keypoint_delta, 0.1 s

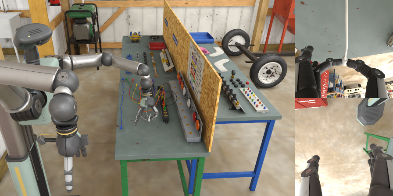R -234 622 631, 0 100 0, -6 0 100, 126, tips 0 -75 145, 23 74 147, 0 74 147, -23 74 147. L 14 938 1375, 7 92 -39, 98 -13 -13, 8, tips 0 15 128, 23 -83 143, 0 -11 131, -23 -78 145. Base. Camera 1057, 0 49 87, 100 0 0

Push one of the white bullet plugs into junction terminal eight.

R500500500 L490481511512496503529499505t500490494i500503502m500518489r500500500 B500500500
